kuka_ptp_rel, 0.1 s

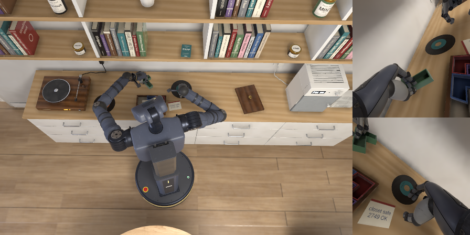R joints 15 48 -23 133 26 -98 59, 436 -269 119, -6 2 -100, 95 -30 -6, 40, tips 15 19 124, 23 75 125, 7 74 126, -10 40 66, -22 39 59. L joints 71 20 -81 70 86 -44 -19, 626 -24 103, 3 -11 -99, -46 88 -11, 0, tips 15 -40 124, 24 -53 126, 7 -54 125, -10 -43 56, -22 -41 51. Torso joints 639. Base. Camera -514 47 1829, 41 -12 -91, -28 -96 0

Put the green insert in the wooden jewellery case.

R: GRIP(40.5)
L: PTP_REL {A1 -0.68, A2 0.52, A3 1.51, A4 -0.47, A5 3.55, A6 -2.58, A7 -6.87}
L: GRIP(0.2)
